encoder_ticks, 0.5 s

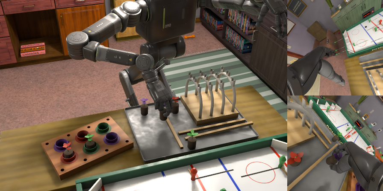R joints 69 74 -78 119 52 -57 49, 456 -309 96, 1 0 -100, 100 10 1, 29, tips 15 25 125, 23 69 125, 6 69 125, -10 41 61, -21 40 55. L joints 100 10 -48 66 47 -106 38, 598 80 426, 0 0 -100, -100 0 0, 96, tips 15 12 123, 21 -106 124, 4 -106 125, -13 -107 122, -28 -104 102. Torso joints 286. Base. Camera 1406 -931 979, -71 40 -58, 50 87 -2
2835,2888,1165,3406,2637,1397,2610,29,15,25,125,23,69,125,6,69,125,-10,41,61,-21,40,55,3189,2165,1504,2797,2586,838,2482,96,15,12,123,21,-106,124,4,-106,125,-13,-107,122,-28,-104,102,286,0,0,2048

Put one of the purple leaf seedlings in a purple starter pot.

2793,3097,1180,3420,2690,1481,2599,14,15,30,124,23,66,125,6,66,124,-10,42,61,-21,40,55,3189,2165,1504,2795,2585,840,2480,96,15,12,123,21,-106,124,4,-106,125,-13,-107,122,-28,-104,102,286,0,0,2048
